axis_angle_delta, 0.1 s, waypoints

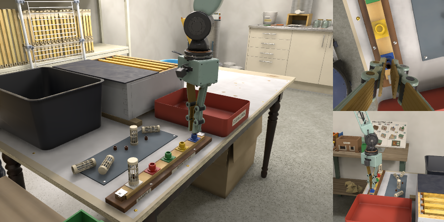R 669 249 845, 0 0 -100, 94 -35 0, 10. Camera 219 1003 1250, 56 -74 -37, -79 -61 0

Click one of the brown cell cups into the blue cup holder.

position: 0.0 0.0 -0.8; rotation: 0.37 -0.87 0.34 0.2; gripper: 0.0
